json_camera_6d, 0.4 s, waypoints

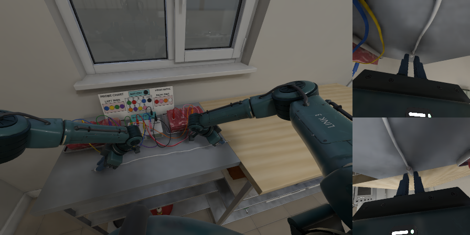R 221 112 640, 69 44 58, -25 -60 76, 14. L -313 199 533, -73 64 25, 27 60 -75, 14. Base. Head -14 39. Camera 515, 0 -78 -63
{"right": {"position": [0.221, 0.112, 0.640], "rotation": [-0.681, 0.666, 0.304, -0.250, -0.602, 0.758], "gripper": 0.014}, "left": {"position": [-0.313, 0.199, 0.533], "rotation": [0.630, 0.481, 0.609, 0.267, 0.603, -0.752], "gripper": 0.014}, "base": [0.000, 0.000, 0.000], "head": [-0.249, 0.679]}

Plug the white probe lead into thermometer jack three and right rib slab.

{"right": {"position": [0.224, 0.122, 0.648], "rotation": [-0.681, 0.666, 0.303, -0.252, -0.602, 0.758], "gripper": 0.014}, "left": {"position": [-0.316, 0.210, 0.542], "rotation": [0.629, 0.478, 0.613, 0.272, 0.603, -0.750], "gripper": 0.014}, "base": [0.000, 0.000, 0.000], "head": [-0.249, 0.679]}
